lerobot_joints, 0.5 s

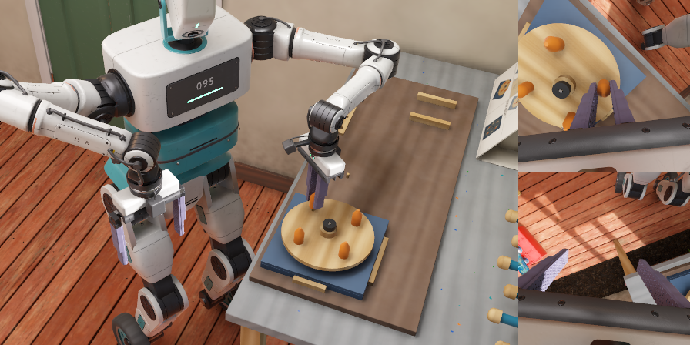R joints -22 129 28 125 121 -71 47, 350 -280 181, 0 0 -100, 0 100 0, 128. L joints 91 40 -87 113 -88 93 -26, 406 143 108, 0 0 -100, -99 16 0, 23. Torso joints 362. Base. Camera 1240 -733 1312, -56 47 -68, 61 79 4
{"right_j1.pos": -21.7, "right_j2.pos": 128.5, "right_j3.pos": 28.1, "right_j4.pos": 125.2, "right_j5.pos": 120.6, "right_j6.pos": -71.3, "right_j7.pos": 46.7, "right_grip.pos": 100, "left_j1.pos": 90.9, "left_j2.pos": 39.9, "left_j3.pos": -87.1, "left_j4.pos": 112.8, "left_j5.pos": -87.7, "left_j6.pos": 92.8, "left_j7.pos": -26.1, "left_grip.pos": 18, "t1.pos": 361.7, "forward.pos": 0.0, "left.pos": 0.0, "turn_left.pos": 0.0}

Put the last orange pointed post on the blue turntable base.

{"right_j1.pos": -21.7, "right_j2.pos": 128.5, "right_j3.pos": 28.1, "right_j4.pos": 125.2, "right_j5.pos": 120.6, "right_j6.pos": -71.3, "right_j7.pos": 46.7, "right_grip.pos": 100, "left_j1.pos": 89.5, "left_j2.pos": 40.0, "left_j3.pos": -88.0, "left_j4.pos": 112.9, "left_j5.pos": -89.4, "left_j6.pos": 91.6, "left_j7.pos": -26.1, "left_grip.pos": 11, "t1.pos": 361.7, "forward.pos": -0.1, "left.pos": 0.0, "turn_left.pos": 0.0}
